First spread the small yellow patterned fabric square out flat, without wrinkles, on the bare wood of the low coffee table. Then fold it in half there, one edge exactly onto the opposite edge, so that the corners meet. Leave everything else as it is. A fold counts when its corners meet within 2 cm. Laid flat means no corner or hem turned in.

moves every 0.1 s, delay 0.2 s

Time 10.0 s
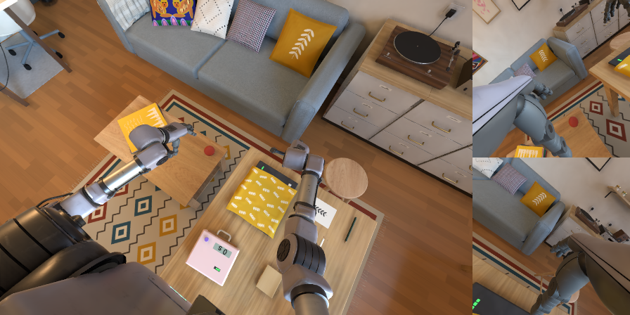C569 R562706335500600500555500583096t515488623i526605624m505606625r484606622l460602603e540631237 L445688340500600500445500417096t515512623i526395624m505394625r484394622l460398603e383631255

hold
B496500501
B485499502
B469499504
B455498506
B446498508
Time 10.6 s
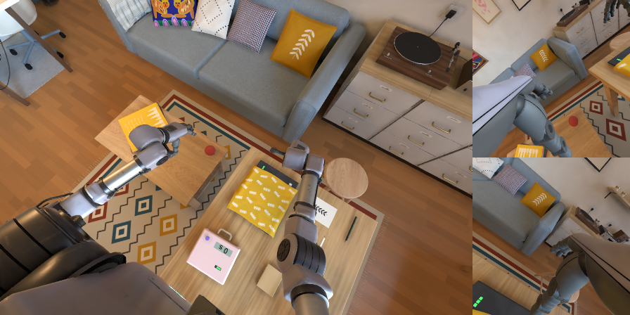C569 R563706335500600500555500583096t515488623i526605624m505606625r484606622l460602603e541631238 L445688341500600500445500417096t515512623i526395624m505394625r484394622l460398603e384631256

B441498509
B439498509
B442497508
B451498507
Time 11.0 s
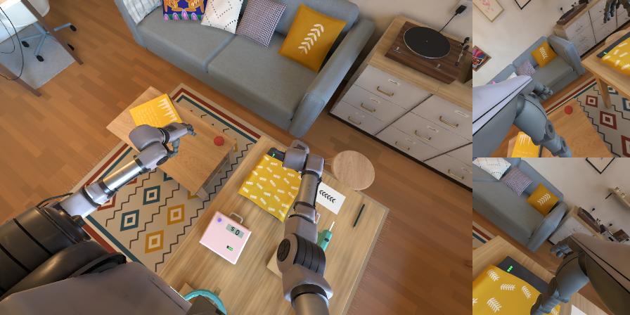C569 R562706335500600500555500583096t515488623i526605624m505606625r484606622l460602603e542631239 L445688340500600500445500417096t515512623i526395624m505394625r484394622l460398603e385631258

B464498505
B478499503
hold
hold
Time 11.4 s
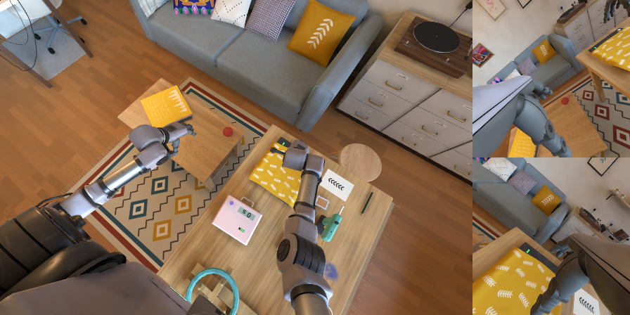C569 R562707335500600500555500583096t515488623i526605624m505606625r484606622l460602603e541631238 L445688340500600500445500417096t515512623i526395624m505394625r484394622l460398603e384631256

hold
hold
hold
hold
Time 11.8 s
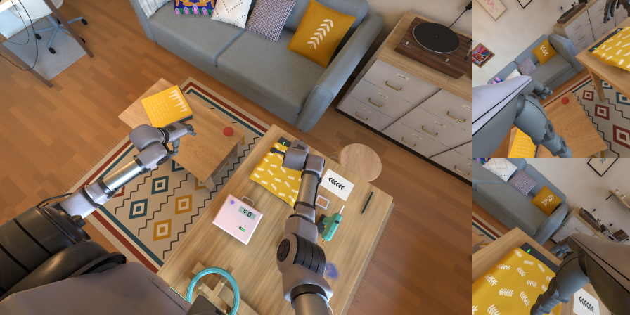C569 R562706335500600500555500583096t515488623i526605624m505606625r484606622l460602603e540631236 L445688340500600500445500417096t515512623i526395624m505394625r484394622l460398603e383631255

hold
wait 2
R503501499500501499500
R508504496501503498500
R513507491502506497500
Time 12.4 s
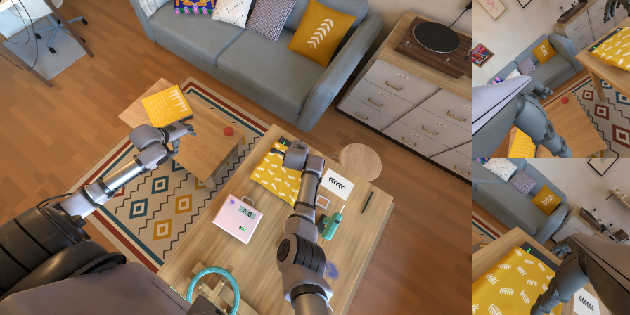C569 R562706335500600500555500583096t515488623i526605624m505606625r484606622l460602603e540631237 L445688340500600500445500417096t515512623i526395624m505394625r484394622l460398603e383631255

R520509487503509496500
R526510484505511494500
R532509482507512491500
R536507480510513489500
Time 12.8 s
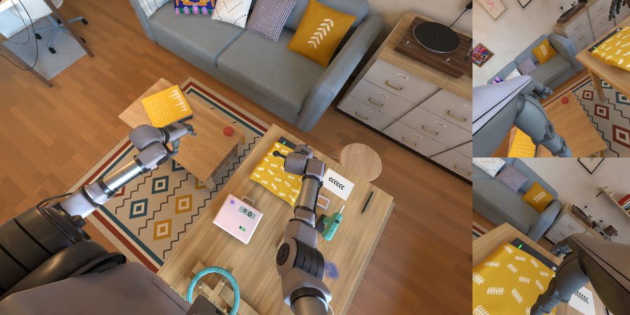C569 R569709331505600503563494577096t515488623i526605624m505606625r484606622l460602603e540633234 L445688340500600500445500417096t515512623i526395624m505394625r484394622l460398603e383631255

R539501482514511487500
R539492487517507485500
R535481495520501483500
R526471504522493482500
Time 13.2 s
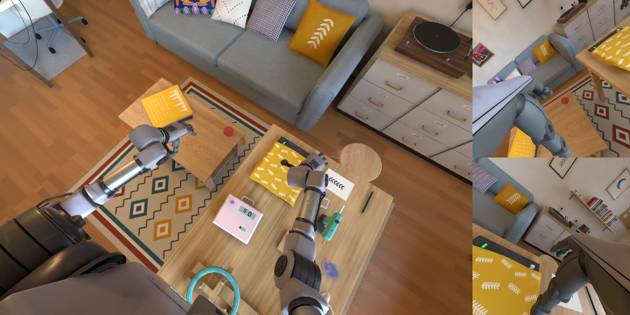C569 R585711324522596517572472563096t515488623i526605624m505606625r484606622l460602603e539639227 L445688340500600500445500417096t515512623i526395624m505394625r484394622l460398603e383631255

R512462512522484482500
R497459517520477483500
R483461517517471484500e493506489
R472469513511467487500e493505491
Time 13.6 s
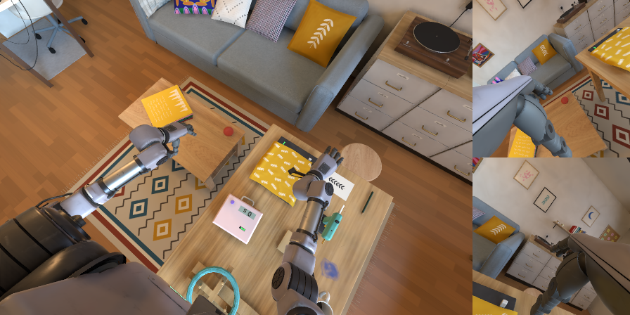C569 R594697328538578549553438558096t515488623i526605624m505606625r484606622l460602603e538643219 L445688340500600500445500417096t515512623i526395624m505394625r484394622l460398603e383631255

R464479505504466490500
R463490497497467492500
R463501488491468494500
R468510479486471497500
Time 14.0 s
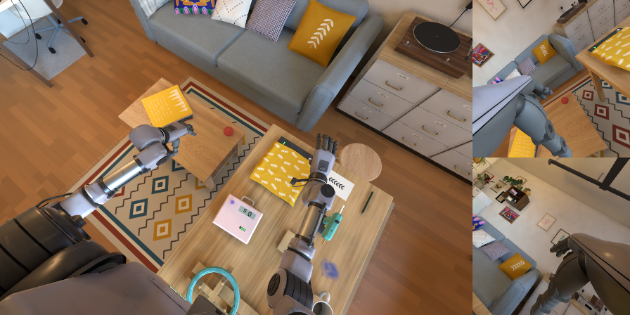C569 R582686333522565572512425565096t515488623i526605624m505606625r484606622l460602603e535645215 L445688340500600500445500417096t515512623i526395624m505394625r484394622l460398603e383631255

R474517471481475498500
R480521465478479499500
R486522461476483499500
R492520460476488500500
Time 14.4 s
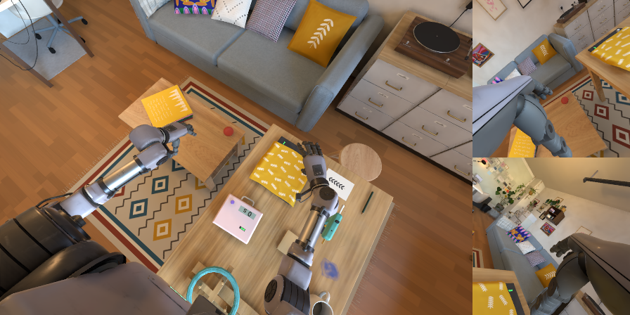C569 R569691323499580560480441578096t515488623i526605624m505606625r484606622l460602603e533647211 L445688340500600500445500417096t515512623i526395624m505394625r484394622l460398603e383631255

R497517460476491500500
R500514462477494499500
R502510467480496499500
R502507474485498500500
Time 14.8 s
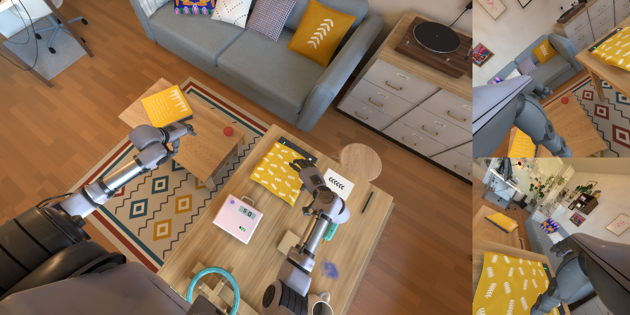C569 R566700305492595530466469589096t515488623i526605624m505606625r484606622l460602603e532648208 L445688340500600500445500417096t515512623i526395624m505394625r484394622l460398603e383631255

R503504480489499500500
R501502488493500499500
R500501495
R499500499499500500500
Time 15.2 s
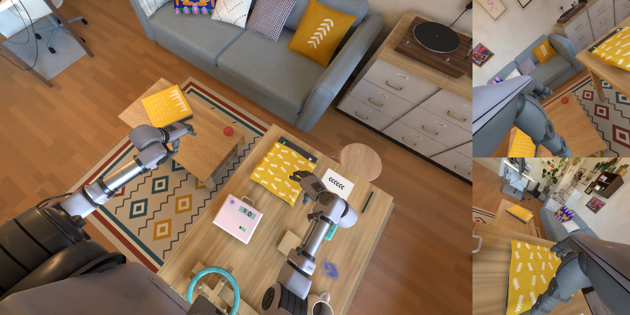C569 R567703294493599510464488593096t515488623i526605624m505606625r484606622l460602603e531649206 L445688340500600500445500417096t515512623i526395624m505394625r484394622l460398603e383631255

hold
hold
R500500501
hold
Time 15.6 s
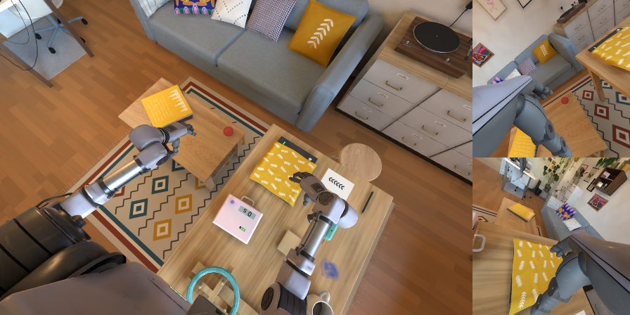C569 R567703293493599509464490593096t515488623i526605624m505606625r484606622l460602603e531649206 L445688340500600500445500417096t515512623i526395624m505394625r484394622l460398603e383631255

R500501500t500502501i500498501m500497500r500497500l500498501 L504500499500502500500t500498501i500502501m500503500r500503500l500502501
R500502500t500506501i499494501m500494500r501494500l501496502 L515500496500505499500t500494501i499506501m500506500r501506500l501504502
R500504500t500509501i499491501m500491500r501491500l501494503 L528501492500509499500t500491501i499509501m500509500r501509500l501506503
R501505500t500510501i499490500m500490500r501490500l501494503 L538502489500513499500t500490501i499510500m500510500r501510500l501506503
R501507500t500510500i499490500m500489500r501490500l501494503 L544503488500516498500t500490500i499510500m500511500r501510500l501506503
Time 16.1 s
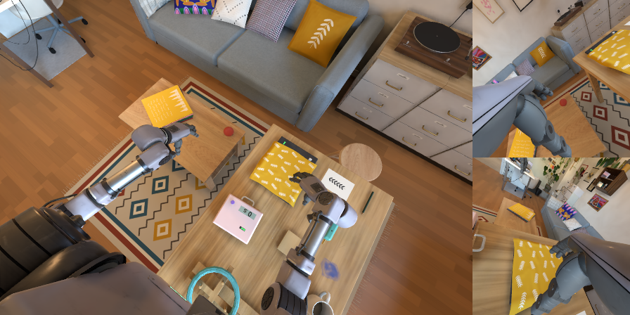C569 R567703293493599509464489593094t515492624i525601626m505602625r484602622l461599605e531649206 L449688339501600500441501419094t515508624i525399626m505398625r484398622l461401605e385633254

R500508500t500511500i499490500m500489500r501490500l501493503 L547504488500518498500t500489500i499510500m500511500r501511500l502507503
R500507500t500511500i499490500m500489500r501489500l502492502 L546506488500518498500t500489500i499510500m500511500r501511500l502508502
R500507500t500511500i499490500m500489500r501489500l502491501 L548507487500518498500t500489500i499510500m500511500r501511500l502509501
R501506500t500502500i500499500m500497500r501494500l502492500 L546508487501517498500t500499500i500501500m500503500r500505500l502508500
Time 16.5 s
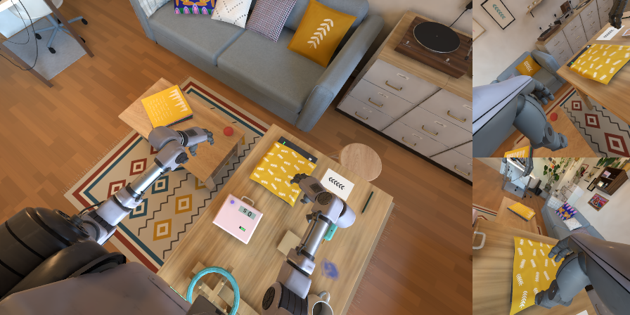C569 R567706293493599508464490593067t515505624i524587626m505588625r485589622l463591608e532649206 L467690334503600500424502435067t515495624i524413626m505412625r486412622l463409608e401644251

R500507500t500513499i500494500m500497500r500495500l501493500 L546509488500517497500t500487499i500506500m500503500r500505500l501507500
R500507500t499500500i500498500m500498500r500499500l500499500 L546510488500518497500t499500500i500502500m500502500r500502500l500501500
R500507501t500502500i500495500m500495500r500497500l501497500 L545511488500518498500t500497500i500505500m500505500r500503500l501503500
R500506501t500504500i500497500m500498500 L544512488500517498500t500496500i500503500m500502500r500502500
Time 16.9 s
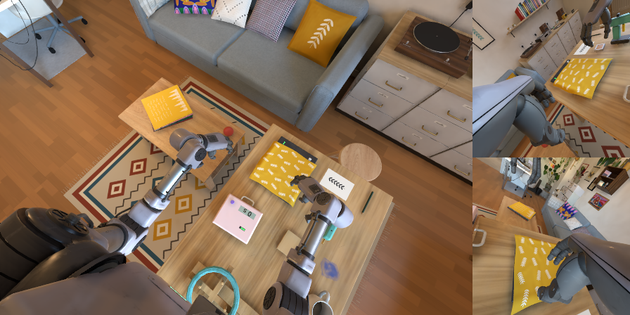C569 R567709293493599508464490593050t515516624i523580626m505581625r486579622l465580609e532648206 L487693329506600499410505456050t515484624i523420626m505419625r486420622l465420609e422651249

R500506500t501520496i499490498m500496499l501497500 L545514488500515498500t502480496i499510498m500504499
R500506500t500501500i500499500m500499500 L545517488500513498500t500499500i500501500m500501500l500501500
R501507500 L544521488500511498500
R500507500 L542525489501510499500
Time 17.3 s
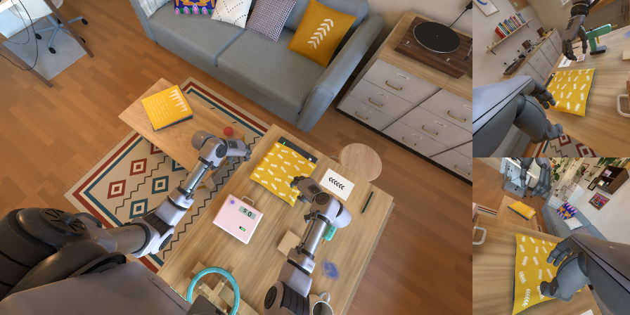C569 R567712293493599509464489593033t515526623i523572625m505577625r487577622l465578609e533648207 L506699324509600498403508479033t516473623i523428625m505423625r487423622l465422609e441652250

R500506500 L538528490501509499500
R500505500 L534527491500507499500
R500504500 L527523493500506499500
R499503500 L519516495501504499500
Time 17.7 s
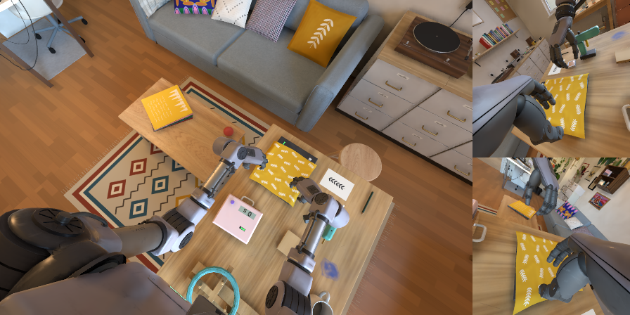C569 R567714293493599509464490593044t515517624i523576626m505577625r487577622l466577609e534648207 L523710320510599497401510493044t515482624i523424626m505423625r487423622l465422609e456650252

L509509497
hold
L499500500500500500500
L500500500
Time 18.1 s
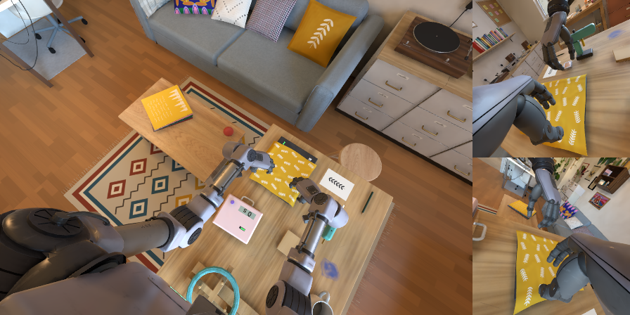C569 R567715293493599509464489593044t515517624i523576626m505577625r487577622l466577609e534648207 L530715318511599497401511498044t515482624i523424626m505423625r487423622l465422609e463648255

hold
R500501500 L500501500
R500507500e501507500 L500507500e500507500
R501516500e501516500 L500516500e500516500
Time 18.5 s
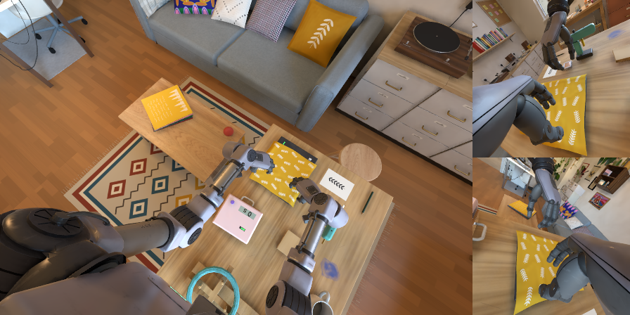C569 R567715293493599509464489593044t515517624i523576626m505577625r487577622l466577609e534648207 L530715318511599497401511498044t515482624i523424626m505423625r487423622l465422609e463648255

R500522499e500522500 L499522499e500522500
R500522500e500522500 L499522500e500522500
R500518500e499520500 L500518500e500520500
R500510500e499513500 L500510500e500513500
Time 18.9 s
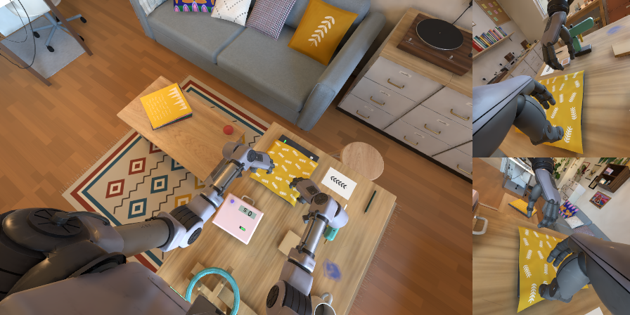C569 R567716293493599509464490593044t515517624i523576626m505577625r487577622l466577609e534647207 L530716318511599497401510498044t515482624i523424626m505423625r487423622l465422609e463647255

hold
hold
hold
hold
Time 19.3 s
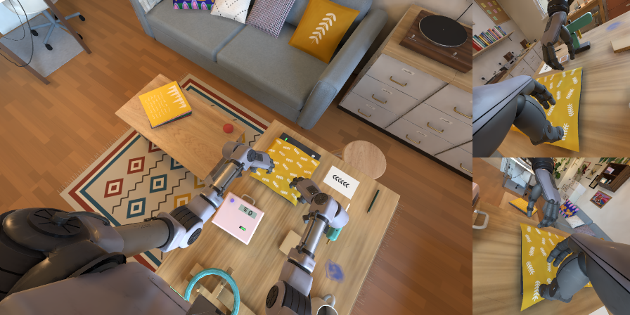C569 R567715293493599509464489593044t515517624i523576626m505577625r487577622l466577609e534648207 L530715318511599497401511498044t515482624i523424626m505423625r487423622l465422609e463648255

R499506500497500499500 L500506501500500503500
R498513501494500498500 L499513502500501507500
R497518501493500497500 L500517503500501508500
R498518501493500497500 L500518502500500507500
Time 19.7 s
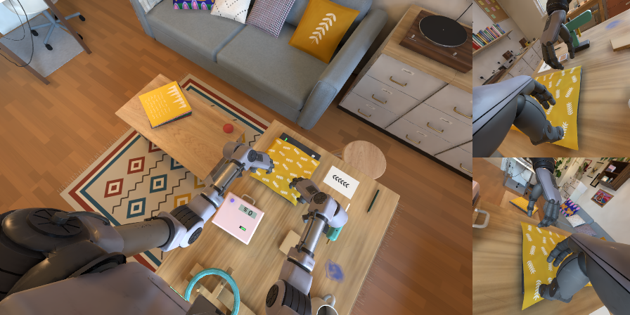C569 R567717293494600506464492593044t515517624i523576626m505577625r487577622l466577609e534648208 L530717318508600497400508498044t515482624i523424626m505423625r487423622l465422609e463648255

R498517500 L500517500500500505500
R500515500498500499500 L500515500
R501511500 L500511500
R500508500 L500508500
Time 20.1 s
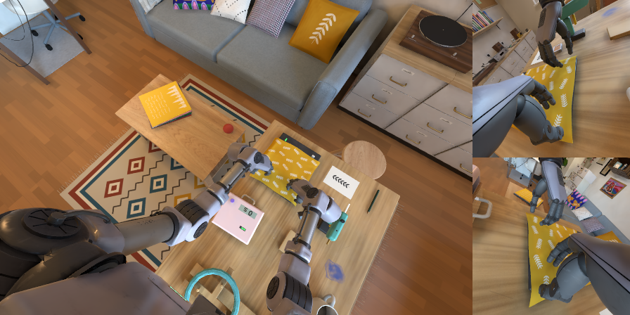C569 R566725293497600498464501593044t515517624i523576626m505577625r487577622l466577609e535646213 L529725319499600496400499499044t515482624i523424626m505423625r487423622l465422609e467646259

R500505500 L500505500
hold
hold
hold
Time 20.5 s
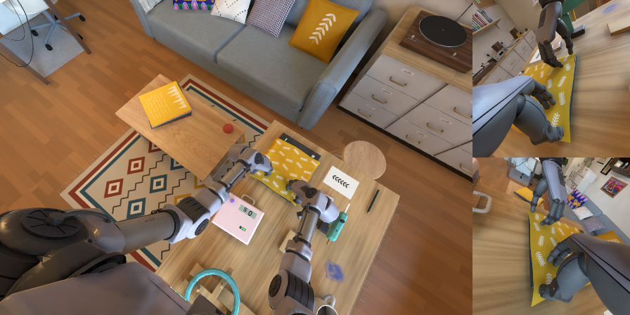C569 R566727293497600498464501593044t515517624i523576626m505576625r487577622l466577609e536646214 L530727319499600497400499499044t515483624i523424626m505424625r487423622l465422609e468645261

R498502503 L501502499
R496502508 L504502499
R495502511500500500500 L506502499500500500500i500499500m500498501
R495502510501500500500i500502500m500502501 L506502499500500499500
R496502506503500501500 L504502499500500497500i500498500
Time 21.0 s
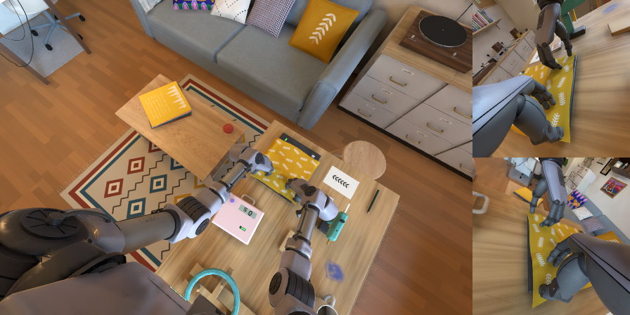C569 R566727296497600498464500593044t515517624i523576626m505576625r487577622l466577609e536645215 L531727319499600497400499499043t515483624i523425626m505425625r487423622l465422609e469645261

R498502503504500502500 L502502499500500496500
L500502499499500497500m500498501
R499503499502500501500t500502500i500499500 L499503499499500498500m500500499
Rt500503500m500499500 Li500501500m500501500
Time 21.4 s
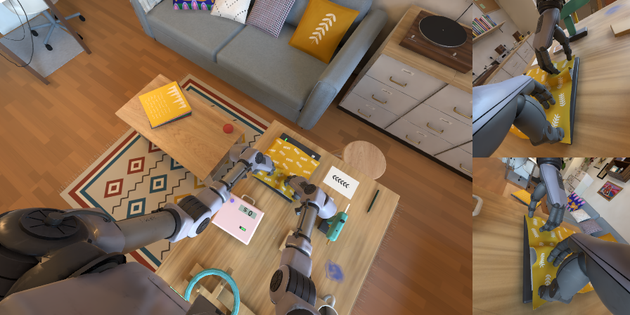C569 R565727298496600502464497593047t515515624i523577626m505577626r487577622l466577609e537644217 L532727319503600497400503499047t515485624i523423626m505423626r487423622l465422609e469644262

L499503498
Lt500497500
Ri500498500m500498500r500498500l500498500 Li500502500m500502500r500502500l501502500
Rt500505500i499495500m500494500r500495500l501495500 Lt500494500i500505500m500505500r500505500l501506500
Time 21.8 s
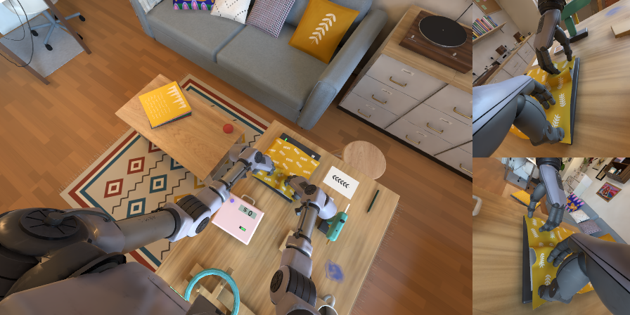C569 R565727298496600503464496593046t515515624i523576626m505577626r487577622l466577609e537644217 L532727319504600496400503499047t515485624i523423626m505423626r487423622l465422609e469644262

Ri499495500l501495500 Li499505500m500506500r500505500
Ri499495500m500494500r500495500l501495500 Li499505500m500506500r500505500l501505500
Rt500505500i499494500m500494500r500495500l501495500 Lt500495500i499506500m500506500r500505500l501505500
Rt500505500i499494500m500494500r500495500l501495500 Lt500495500i499506500m500506500r500505500l501505500
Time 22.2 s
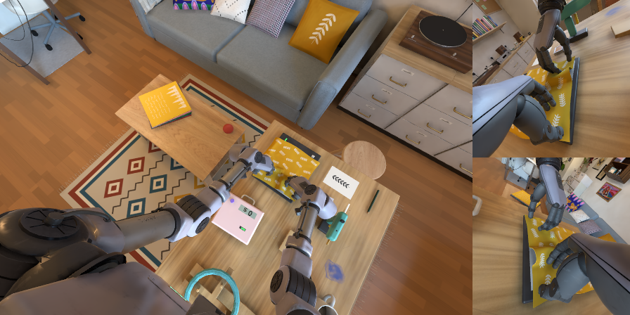C569 R565727298496600503464496593039t515517624i523572626m505571626r487573622l467573609e537644217 L532727319503600496400503499039t515482624i523428626m505428626r487428622l467428609e469644262

Rt500505500i499494500m500494500r500495500l501495500 Lt500495500i499506500m500506500r500505500l501505500
Rt500505500i499494500m500494500r500495500l501495500 Lt500495500i499506500m500506500r500505500l501505500
Rt500506500i499494500m500494500r500495500l501495500 Lt500494500i499506500m500506500r500505500l501504500
Rt500506500i499494500m500494500r500495500l501495500 Lt500494500i499506500m500506500r500505500l501504500
